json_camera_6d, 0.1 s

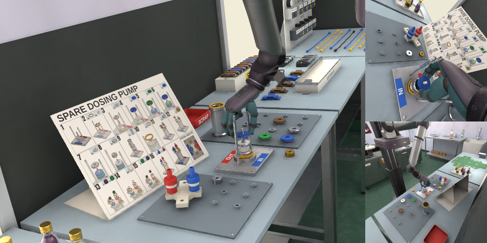R 174 32 1299, 12 93 35, -96 21 -21, 37, tips 15 21 124, 24 72 125, 6 73 125, -10 43 55, -22 42 51. Base. Camera 1369, -13 -94 -32
{"arm": {"position": [0.174, 0.032, 1.299], "rotation": [0.268, 0.312, -0.912, -0.956, 0.206, -0.210], "gripper": 0.037, "thumb": [0.015, 0.021, 0.124], "index": [0.024, 0.072, 0.125], "middle": [0.006, 0.073, 0.125], "ring": [-0.010, 0.043, 0.055], "little": [-0.022, 0.042, 0.051]}, "base": [0.000, 0.000, 0.000]}

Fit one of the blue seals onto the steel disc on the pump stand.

{"arm": {"position": [0.176, 0.049, 1.305], "rotation": [0.267, 0.313, -0.911, -0.956, 0.205, -0.210], "gripper": 0.022, "thumb": [0.016, 0.032, 0.122], "index": [0.023, 0.068, 0.124], "middle": [0.006, 0.068, 0.124], "ring": [-0.011, 0.044, 0.055], "little": [-0.022, 0.042, 0.051]}, "base": [0.000, 0.000, 0.000]}
